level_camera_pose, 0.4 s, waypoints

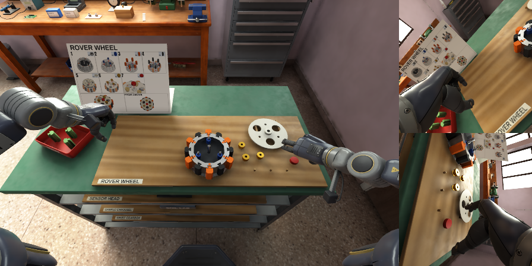R 359 558 343, 33 82 47, -82 0 58, 96, tips 15 -12 123, 24 104 125, 6 106 125, -10 40 66, -21 39 59. L -294 464 367, 0 100 0, -26 0 -96, 23, tips 15 -20 125, 15 -73 126, 7 -44 74, -10 -40 66, -21 -39 60. Base. Head 0 52. Camera 638, 0 79 61, 100 0 0
R590639336533582547418500558096t500500500i500500500m500500500r500500500l500500500 L426616342500600500474500404023t500500500i500500500m500500500r500500500l500500500 B500500500 E500500

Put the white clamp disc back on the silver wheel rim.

R589638337524589539415499553071t500519502i500488501m500484500 Lm500501500l501500500
